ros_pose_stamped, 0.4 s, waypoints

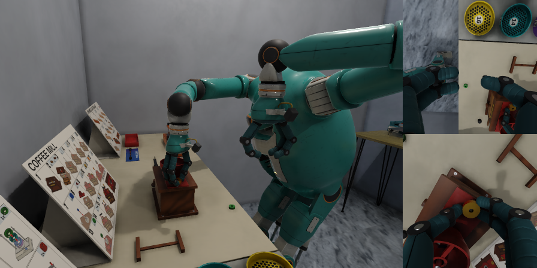R 504 134 126, 3 3 -100, 78 62 4, 19, tips 0 -19 146, 12 17 147, -12 18 147. L 327 342 253, 0 0 -100, 100 1 0, 28, tips 0 23 129, 12 -22 130, -12 -22 130. Base. Camera 631 816 442, -28 -93 -24, -96 28 2
right_pose: {position: {x: 0.5040, y: 0.1340, z: 0.1258}, orientation: {x: 0.435, y: 0.900, z: 0.020, w: 0.010}}
right_gripper: {position: 0.0194}
right_thumb: {thumb_x: 0.0000, thumb_y: -0.0188, thumb_z: 0.1456}
right_index: {index_x: 0.0115, index_y: 0.0175, index_z: 0.1470}
right_middle: {middle_x: -0.0115, middle_y: 0.0179, middle_z: 0.1471}
left_pose: {position: {x: 0.3267, y: 0.3417, z: 0.2527}, orientation: {x: -0.705, y: -0.709, z: -0.003, w: 0.000}}
left_gripper: {position: 0.0280}
left_thumb: {thumb_x: 0.0000, thumb_y: 0.0232, thumb_z: 0.1293}
left_index: {index_x: 0.0115, index_y: -0.0222, index_z: 0.1303}
left_middle: {middle_x: -0.0115, middle_y: -0.0217, middle_z: 0.1304}
base: {forward: 0.0000, left: 0.0000, turn_left: 0.000}

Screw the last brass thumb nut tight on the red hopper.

right_pose: {position: {x: 0.5042, y: 0.1338, z: 0.1255}, orientation: {x: 0.441, y: 0.897, z: 0.019, w: 0.010}}
right_gripper: {position: 0.0000}
right_thumb: {thumb_x: 0.0000, thumb_y: 0.0153, thumb_z: 0.1264}
right_index: {index_x: 0.0115, index_y: -0.0086, index_z: 0.1343}
right_middle: {middle_x: -0.0115, middle_y: -0.0092, middle_z: 0.1337}
left_pose: {position: {x: 0.3265, y: 0.3415, z: 0.2528}, orientation: {x: -0.705, y: -0.709, z: -0.003, w: 0.000}}
left_gripper: {position: 0.0284}
left_thumb: {thumb_x: 0.0000, thumb_y: 0.0231, thumb_z: 0.1301}
left_index: {index_x: 0.0115, index_y: -0.0229, index_z: 0.1300}
left_middle: {middle_x: -0.0115, middle_y: -0.0219, middle_z: 0.1305}
base: {forward: 0.0001, left: 0.0000, turn_left: 0.000}
